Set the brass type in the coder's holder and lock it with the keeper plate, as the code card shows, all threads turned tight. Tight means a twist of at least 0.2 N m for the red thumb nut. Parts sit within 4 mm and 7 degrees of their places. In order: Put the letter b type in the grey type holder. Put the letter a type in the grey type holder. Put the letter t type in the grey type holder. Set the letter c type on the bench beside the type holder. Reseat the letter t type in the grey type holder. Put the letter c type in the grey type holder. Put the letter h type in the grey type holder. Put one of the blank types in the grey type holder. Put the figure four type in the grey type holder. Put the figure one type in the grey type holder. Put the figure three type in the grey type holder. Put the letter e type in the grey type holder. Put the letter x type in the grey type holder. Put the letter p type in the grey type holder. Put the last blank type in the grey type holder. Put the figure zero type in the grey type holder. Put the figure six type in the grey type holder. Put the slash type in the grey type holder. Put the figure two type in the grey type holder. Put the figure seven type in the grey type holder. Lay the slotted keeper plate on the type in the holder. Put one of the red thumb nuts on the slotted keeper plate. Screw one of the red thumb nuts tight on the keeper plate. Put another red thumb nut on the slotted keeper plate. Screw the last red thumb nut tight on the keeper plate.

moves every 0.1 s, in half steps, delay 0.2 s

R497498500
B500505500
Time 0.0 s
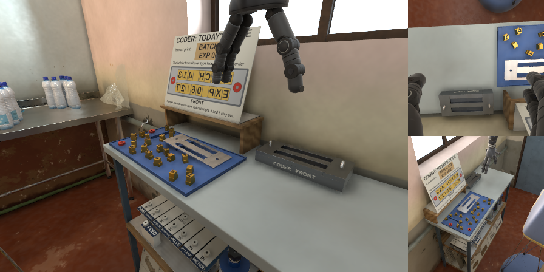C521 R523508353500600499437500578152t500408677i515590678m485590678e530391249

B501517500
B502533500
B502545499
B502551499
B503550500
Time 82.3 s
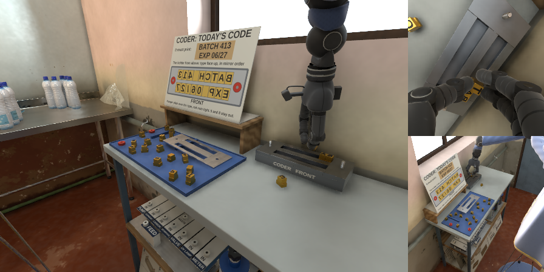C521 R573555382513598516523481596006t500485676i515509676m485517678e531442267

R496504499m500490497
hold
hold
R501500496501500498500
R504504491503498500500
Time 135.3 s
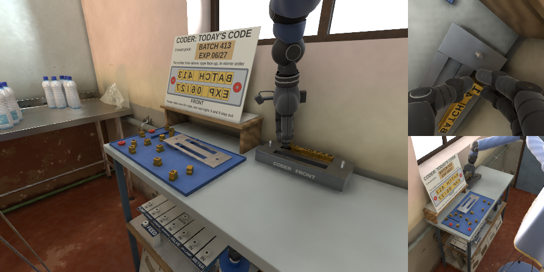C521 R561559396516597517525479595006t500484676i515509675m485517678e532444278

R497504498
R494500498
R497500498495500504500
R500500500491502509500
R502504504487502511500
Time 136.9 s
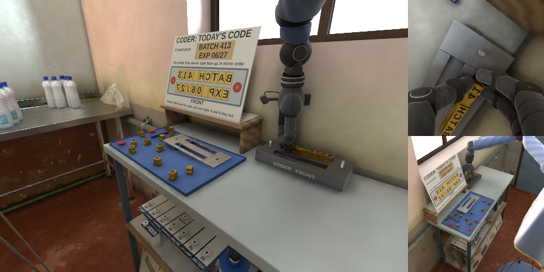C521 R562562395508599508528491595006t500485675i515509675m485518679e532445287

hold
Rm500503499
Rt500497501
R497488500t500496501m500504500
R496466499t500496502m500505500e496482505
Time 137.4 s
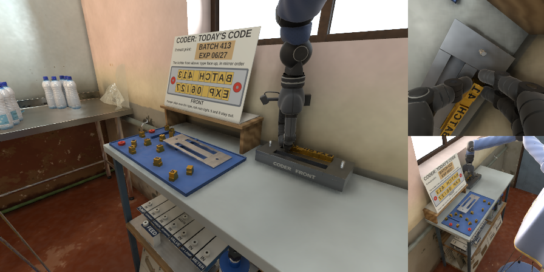C521 R562562395508599508528490596010t500483675i515513675m485518678e532445287

R471454489t500499501
R432464468t500501500m500504500
R401480453500498500500t500501500i500503501m500500501e498492444
R390492450499494502500i500505502m500498500
R395494464499482502500t500499501i500505502
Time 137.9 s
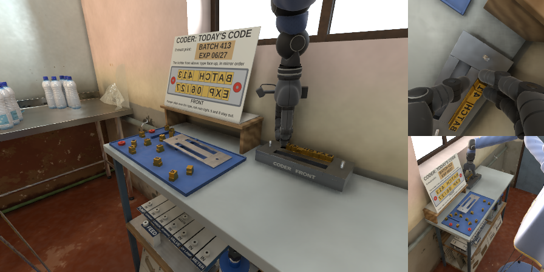C521 R556556392507599507528491595015t500480676i515513676m485522678e531441282

R408496480499462502500i500504502m500498500
R418496497500446503500i500503501e498494486
R423496504499436504500t500499500m500499500
R424496506498430503500
R423496511498426503500
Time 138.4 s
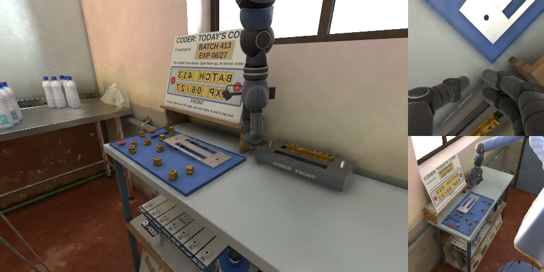C521 R533555384506599509509491599018t500479677i515518678m485521678e531440272

R423496514499422502500e499490522
R424496516499420502500e499486529
R425496518498416503500e499486539
R426498520498414503500e499488546
R426498523499410502500e495484558
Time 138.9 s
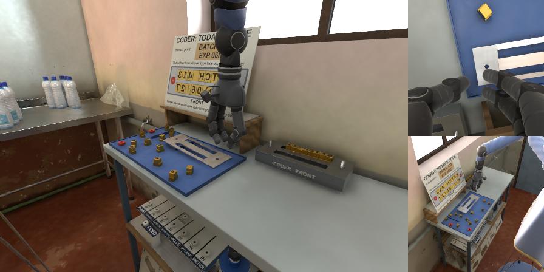C521 R513555386498600509446491583019t500479677i515520678m485520678e530436277

R426498523497408500500e494480562
R426496523497406500500e491480570
R425498525497406500500e488480578
R425498525497404500500e483476584
R426498523496402499500e480472585
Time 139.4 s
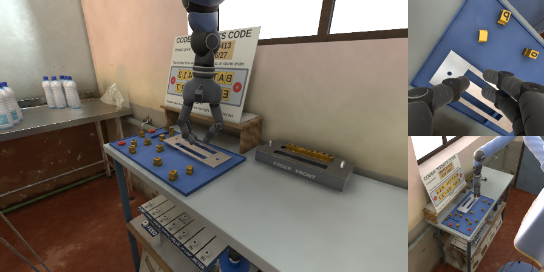C521 R494555391492600502402491517019t500479677i515520678m485520678e529431293

R426498523497402498500e475474588
R425498525498404499500e471474588
R424496524498404499500e467472587
R424496524498404499500e465476586
R424498524500406497500e462476583
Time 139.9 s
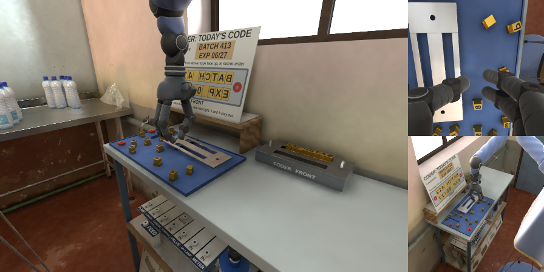C521 R473555398495600492431491428019t500479677i515520678m485520678e522423317

R425500522500408497500e460476579
R428498522500410497500e459478574
R429496520500412497500e459480567
R433498521501416498500e460482558
R437500519501420498500e464484550
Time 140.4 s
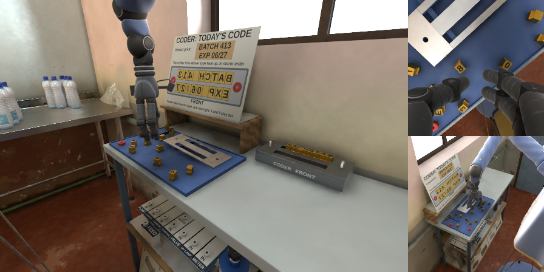C521 R454555404505599491510491401019t500479677i515520678m485520678e510415340

R445502517501422498500e469490542
R451506514501426498500e477496535
R460512511500432500500e486504527
R471518506500436500500e491506519
R482524504503446500500
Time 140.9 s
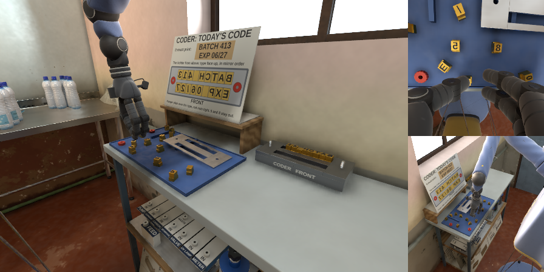C521 R440555408511599497570490429019t500479677i515520678m485520678e500410354

R490524503503458500500
R496518499502474501500
hold
R497500500500498500500
R497498500
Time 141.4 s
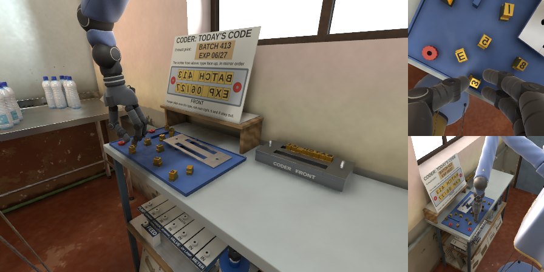C521 R434561410511599504596491472019t500479677i515520678m485520678e499413358

hold
R497504500500502500500
R498516499500504500500
R498522499501504498500
R498522499
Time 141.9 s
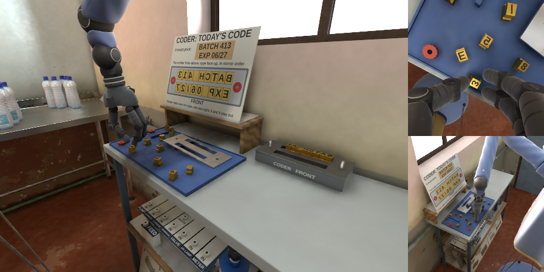C521 R434562409511599504596491473019t500479677i515520678m485520678e499414358

R497516500
R497512500500500500500
R497506500t500505500i500495500m500495500
hold
Rt500505500i500495500m500495500
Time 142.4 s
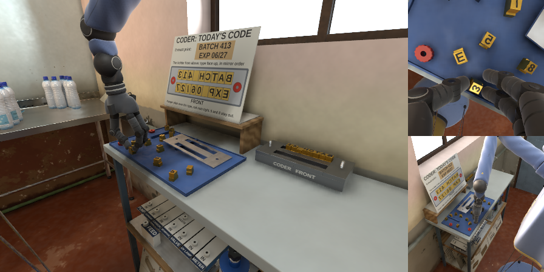C521 R435567409511599504595491471019t500479677i515520678m485520678e499418360

Rt500501499i500499499m500498499
Rt500504498i500498499m500496498
Rt500507497i500496498m500494497
R497484500t500508497
R498460499t500508497i500496498m500493497
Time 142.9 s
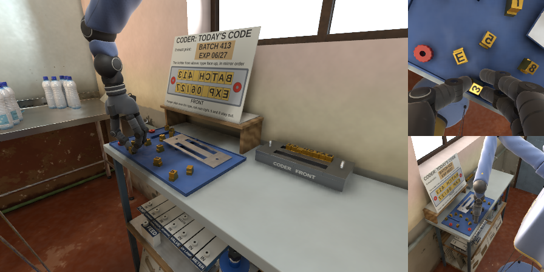C521 R434568409511599504595491471011t500482676i515515677m485517678e499419360

R490446476i500497499m500492497e498454472
R478448435t500506498m500491497
R486456403
R514466389
R547476405497506500500e548482399
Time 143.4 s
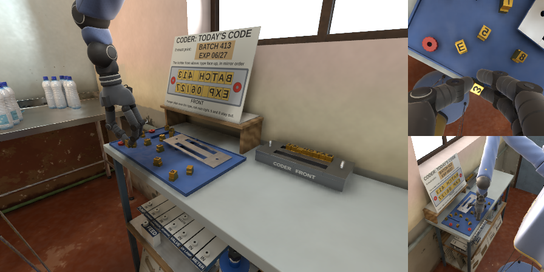C521 R433559403511599505595491471007t500485676i515510675m485517678e499410355

R571484436497516500500e548490396
R574492467497530500500e538498414
R562496483496546499500e527504443
R550496492496560499500e515504462
R549494494496566499500e515504466
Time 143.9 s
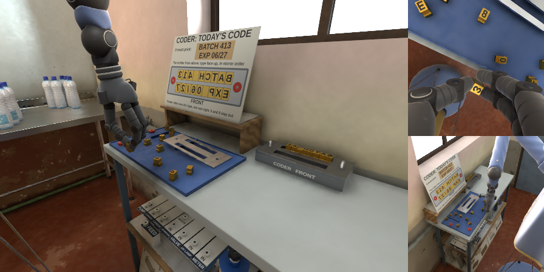C521 R446553383511599503591491460006t500485676i515509675m485517678e510406332

R549496494496572499500e519510464
R549496494494576501500e520512462
R551498495496580502500e519514457
R550496496497582500500
R550498496497586500500
